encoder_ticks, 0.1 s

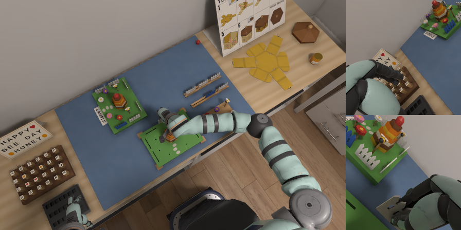R joints 71 32 -64 85 60 -88 95, 603 -55 89, 5 0 -100, 100 0 5, 0, tips 12 33 104, 19 44 105, 5 44 105. L joints 17 122 -12 130 97 -49 65, 418 353 251, 0 0 -100, -100 0 0, 81, tips 13 10 103, 18 -89 104, 3 -89 105. Torso joints 243. Base. Camera 304 80 1098, 27 -17 -95, -52 -85 0
2861,2418,1325,3018,2727,1050,3126,0,12,33,104,19,44,105,5,44,105,2244,3441,1914,3525,3155,1494,2790,81,13,10,103,18,-89,104,3,-89,105,243,0,0,2048

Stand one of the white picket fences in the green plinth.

2880,2333,1315,2957,2698,1039,3154,0,14,44,100,18,38,103,5,39,102,2245,3441,1912,3525,3156,1495,2788,81,13,10,103,18,-89,104,3,-89,105,243,0,0,2048
